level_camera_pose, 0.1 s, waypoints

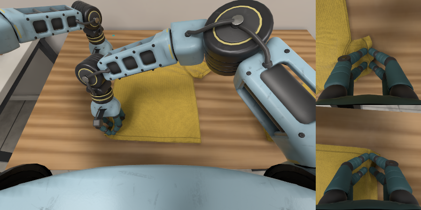R -160 471 160, -2 93 -35, -100 -4 -5, 0, tips 18 -5 133, 19 8 133, -19 9 132, -19 -10 131. L -225 476 458, 0 100 0, -100 0 4, 0, tips 18 7 133, 19 -9 133, -19 -9 132, -19 8 133. Base. Head 0 62. Camera 494, 0 88 47, 100 0 0
R460618290498593465400496495000t500500500i500500500m500500500r500500500 L444619364500600500400500504000t500500500i500500500m500500500r500500500 B500500500 E500500

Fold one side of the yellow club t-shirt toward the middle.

R460619290498593464400496496000t500504499i500493498m500495500r500503501 L444620364500600500400500505000t500498498i500503498m500506499r500495499 E500499
